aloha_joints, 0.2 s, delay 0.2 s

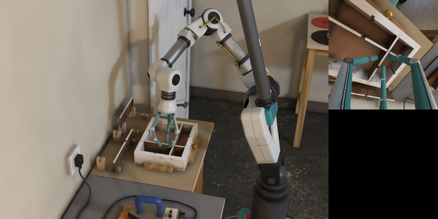R joints 152 12 -121 105 -42 54 151, 458 138 884, -1 21 -98, -12 97 21, 32, tips 0 -25 199, 19 11 199, -17 11 199. Torso joints 146. Camera -115 1712 2112, 29 -79 -53, -94 -34 0
[2.659, 0.203, -2.120, 1.832, -0.735, 0.946, 2.635, 0.18, 0.000, -0.025, 0.199, 0.019, 0.011, 0.199, -0.017, 0.011, 0.199, 0.146]

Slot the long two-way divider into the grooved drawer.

[2.616, 0.157, -2.011, 1.591, -0.734, 1.193, 2.238, 0.18, 0.000, -0.022, 0.199, 0.020, 0.012, 0.199, -0.018, 0.011, 0.199, 0.146]
